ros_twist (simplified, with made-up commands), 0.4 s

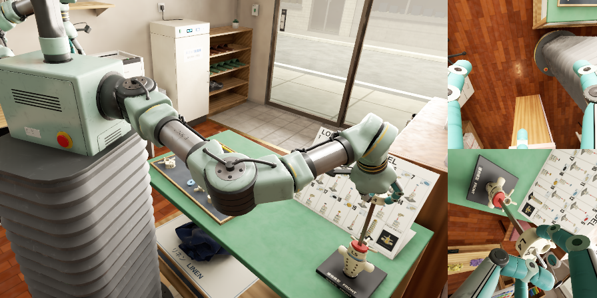R 114 -813 305, 44 -25 -86, 75 -42 51, 45, tips 0 28 102, 29 14 149, -29 14 148. L 344 293 454, 0 0 -100, 0 -100 0, 142, tips 0 82 147, 71 -41 147, -71 -41 147. Base. Camera -592 -663 778, 82 28 -49, 34 -94 3

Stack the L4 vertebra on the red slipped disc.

right_twist: {linear: {x: 0.001, y: 0.001, z: -0.201}, angular: {x: -0.01, y: -0.02, z: 0.00}}
right_gripper: {position: 0.030}
right_thumb: {thumb_x: 0.000, thumb_y: 0.000, thumb_z: 0.000}
right_index: {index_x: 0.000, index_y: 0.000, index_z: 0.000}
right_middle: {middle_x: 0.000, middle_y: 0.000, middle_z: 0.000}
left_twist: {linear: {x: 0.000, y: 0.000, z: 0.000}, angular: {x: 0.00, y: 0.00, z: 0.00}}
left_gripper: {position: 0.142}
left_thumb: {thumb_x: 0.000, thumb_y: 0.000, thumb_z: 0.000}
left_index: {index_x: 0.000, index_y: 0.000, index_z: 0.000}
left_middle: {middle_x: 0.000, middle_y: 0.000, middle_z: 0.000}
cmd_vel: {linear: {x: 0.000, y: 0.000}, angular: {z: 0.000}}
